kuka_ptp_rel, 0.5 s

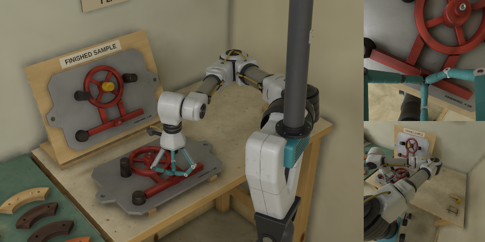R joints 84 39 -86 140 84 -94 -144, 389 -56 47, 0 0 -100, -43 -90 0, 5, tips 0 -9 167, 8 5 167, -8 4 167. Torso joints 335. Base. Camera -320 1039 1141, 44 -71 -55, -86 -51 -2

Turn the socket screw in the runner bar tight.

PTP_REL {A1 -1.70, A2 -0.17, A3 1.67, A4 -0.20, A5 -0.13, A6 -1.36, A7 59.01}
GRIP(0.0)
SET_thumb({thumb_x 0.0, thumb_y 1.7, thumb_z 0.1})
SET_index({index_x -1.9, index_y -1.7, index_z -1.1})
SET_middle({middle_x 2.2, middle_y -1.0, middle_z -0.4})
